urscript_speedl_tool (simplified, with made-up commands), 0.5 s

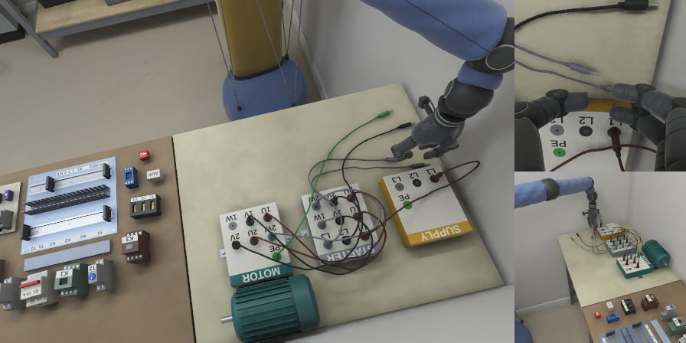R 364 776 368, 1 100 0, 98 -1 20, 25, tips 0 -24 159, 15 22 160, -15 23 160. Camera 846, -8 92 39, 100 9 0

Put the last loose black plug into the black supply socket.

speedl(in_tool([0.001, 0.000, 0.004, 0.00, 0.00, 0.00]), a=5)
rq_move(214)
set_thumb([0.000, 0.000, 0.000])
set_index([0.000, 0.000, 0.000])
set_middle([0.000, 0.000, 0.000])
